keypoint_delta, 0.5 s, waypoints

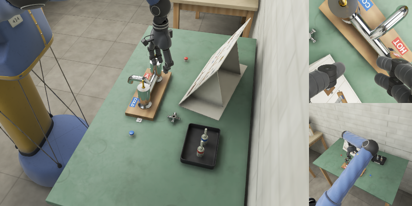R 5 718 918, 0 100 1, -47 -1 88, 49, tips 0 -36 176, 15 35 178, -15 35 178. Base. Camera 894, -3 72 69, 100 3 0

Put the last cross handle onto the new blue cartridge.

R544620348503499493500501502t500500500i500499500m500500500 B500500500
